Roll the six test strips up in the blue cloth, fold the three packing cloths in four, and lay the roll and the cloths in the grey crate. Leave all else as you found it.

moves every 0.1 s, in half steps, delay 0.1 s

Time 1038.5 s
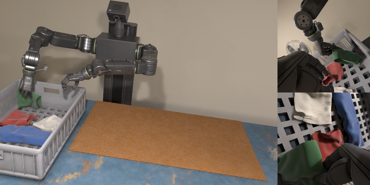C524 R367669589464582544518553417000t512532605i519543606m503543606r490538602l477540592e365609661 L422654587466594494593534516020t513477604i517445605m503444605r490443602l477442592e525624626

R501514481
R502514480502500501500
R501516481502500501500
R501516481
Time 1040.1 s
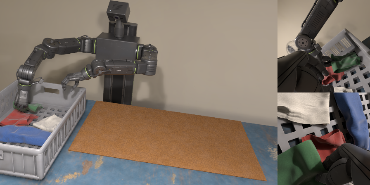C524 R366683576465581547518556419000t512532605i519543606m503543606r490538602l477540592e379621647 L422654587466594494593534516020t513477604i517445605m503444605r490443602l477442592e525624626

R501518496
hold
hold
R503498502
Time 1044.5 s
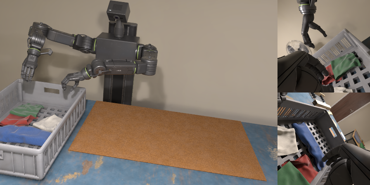C524 R375643587482598492517495402060t513502605i518576605m503575605r490576602l477577591e352607683 L422654587466594494593534516020t513477604i517445605m503444605r490443602l477442592e525624626

R528476581481498482500
R528478581481498482500
R528478581481498482500
R527480576483496483500
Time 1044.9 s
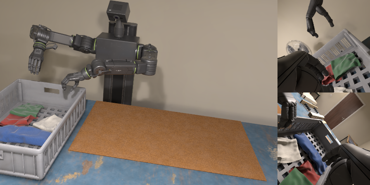C524 R379639600493598480517481403060t513502605i518576605m503575605r490576602l477577591e346615698 L422654587466594494593534516020t513477604i517445605m503444605r490443602l477442592e525624626

R525480569486496485500
R521484557488498489500
R518488547490498490500
R513492536493500493500
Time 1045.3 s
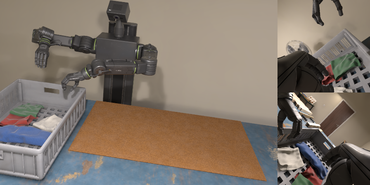C524 R384635611502595470516470406060t513502605i518576605m503575605r490576602l477577591e344624708 L422654587466594494593534516020t513477604i517445605m503444605r490443602l477442592e525624626

R510492527495498494500
R506494516
hold
hold
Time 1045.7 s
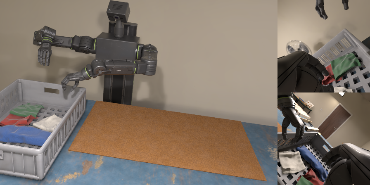C524 R385634616505594466516466407060t513502605i518576605m503575605r490576602l477577591e343628713 L422654587466594494593534516020t513477604i517445605m503444605r490443602l477442592e525624626

hold
R500502490502502501500t500502500i500498500m500497500r500498500l500497501
R497508476503502500500t500504500i500495500m500495500r500495500l500495501
R495516455507504500500m500495500
R492522438509506501500t500504500i500495500m500495500r500495500l500496500
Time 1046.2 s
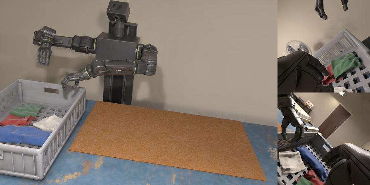C524 R385635615505594467515467407056t513504605i518573605m503573605r490574602l477574592e343627712 L422654587466594494593534516020t513477604i517445605m503444605r490443602l477442592e525624626

R489526426510508503500t500504500i500495500m500495500r500495500l500496500
R488526420510508503500t500504500i500495500m500495500r500495500l500496500e513446433
R487526418510508503500t500504500i500495500m500495500r500495500l500496500e518446429
R488526416510508503500t500504500i500495500m500495500r500495500l500497500e522448427
